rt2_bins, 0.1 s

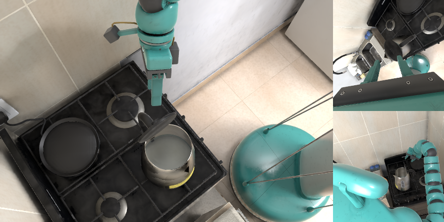R 658 112 430, -2 49 -87, 28 -83 -48, 48. Camera 597 394 1113, 4 -33 -94, -99 -13 0

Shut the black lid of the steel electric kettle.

0 129 126 125 138 124 132 144
